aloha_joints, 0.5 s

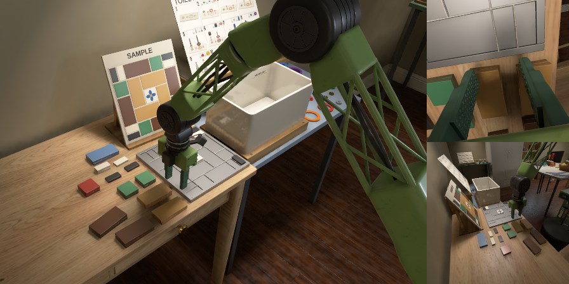R joints -2 42 103 0 36 91, 853 26 47, -1 0 -100, -100 -2 1, 50. Torso joints 533. Base. Camera 242 667 890, 48 -63 -61, -74 -66 10
[-0.033, 0.726, 1.804, -0.002, 0.621, 1.584, 0.48, 0.533, 0.000, 0.000, 0.000]

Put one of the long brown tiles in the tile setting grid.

[-0.208, 0.767, 1.698, 0.007, 0.678, 1.708, 0.48, 0.533, 0.000, 0.000, 0.000]
